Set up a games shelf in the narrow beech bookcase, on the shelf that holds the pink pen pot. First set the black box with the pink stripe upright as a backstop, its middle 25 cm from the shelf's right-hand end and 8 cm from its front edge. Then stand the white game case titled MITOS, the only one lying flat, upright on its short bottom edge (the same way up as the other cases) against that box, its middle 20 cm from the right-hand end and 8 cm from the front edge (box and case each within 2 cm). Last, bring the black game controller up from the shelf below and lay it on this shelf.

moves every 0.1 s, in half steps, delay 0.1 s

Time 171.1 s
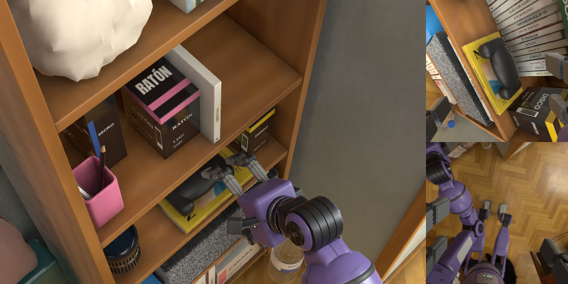C561 R595670346500600500600500497128e677627334 L508790384453574548463433565128e570776283

L466536535495482474500
L480520522497490484500
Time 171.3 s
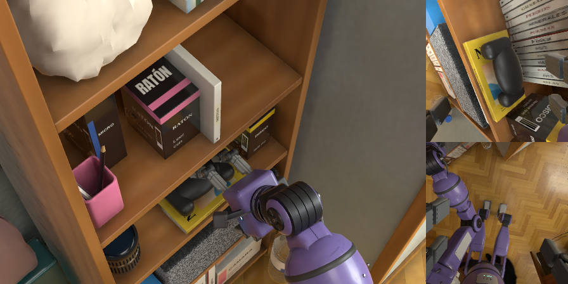C561 R595670346500600500600500497128e677627334 L504794388458579543451440562128e567775292

L494506506
hold
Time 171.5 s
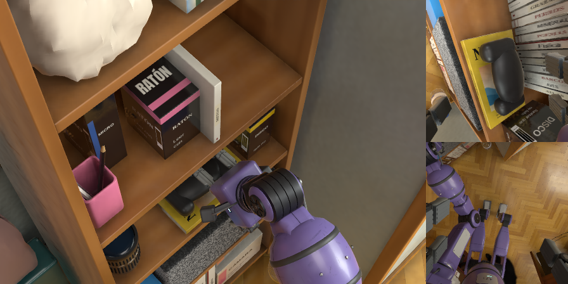C561 R595670346500600500600500497128e677627334 L501797391462583540444444561128e565774297

L499498498500500500500
hold
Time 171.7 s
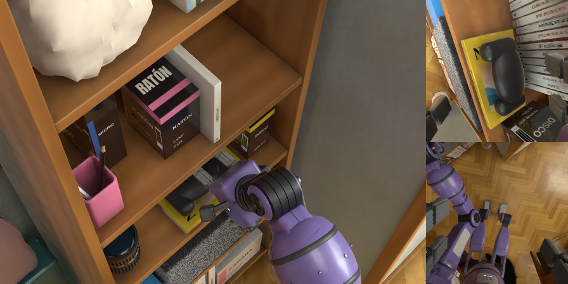C561 R595670346500600500600500497128e677627334 L501797391462583540444444561128e565774297

hold
L490526519497500497500
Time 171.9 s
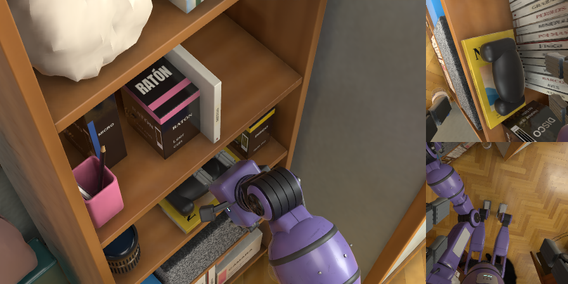C561 R595670346500600500600500497128e677627334 L501797391462583540443445561128e565774297

L481554536494500494500
L477562542493500492500
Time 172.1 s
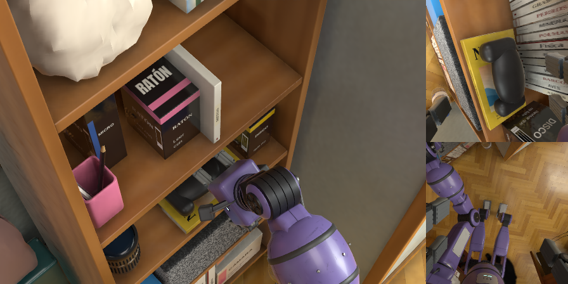C561 R595670346500600500600500497128e677627334 L500799392463584539443446561128e564773299

L478558540494500494500e484482546
L486556526e496486531
